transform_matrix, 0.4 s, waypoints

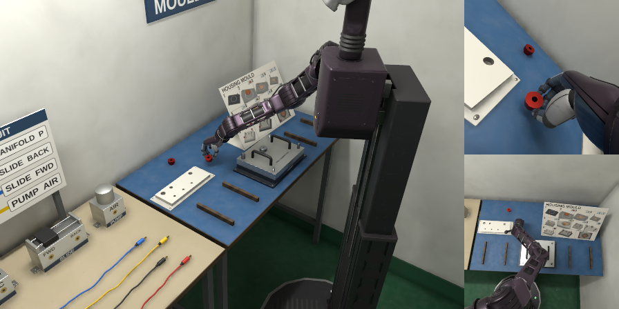R 502 -342 45, 0 -1 -100, 90 -44 0, 13, tips 12 28 103, 21 61 106, 5 45 101, -8 33 51, -18 33 45. Base. Camera 242 1108 1070, 10 -82 -57, -99 -11 0
matrix: 0.443 0.897 0.000 0.502 0.897 -0.443 -0.007 -0.342 -0.006 0.004 -1.000 0.045; gripper: 0.013; thumb: 0.012 0.028 0.103; index: 0.021 0.061 0.106; middle: 0.005 0.045 0.101; ring: -0.008 0.033 0.051; little: -0.018 0.033 0.045
base: 0.000 0.000 0.000

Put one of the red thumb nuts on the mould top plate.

matrix: 0.182 0.983 -0.004 0.462 0.983 -0.182 -0.001 -0.329 -0.002 -0.003 -1.000 0.108; gripper: 0.000; thumb: 0.012 0.031 0.105; index: 0.020 0.052 0.105; middle: 0.005 0.048 0.105; ring: -0.008 0.033 0.056; little: -0.018 0.033 0.050
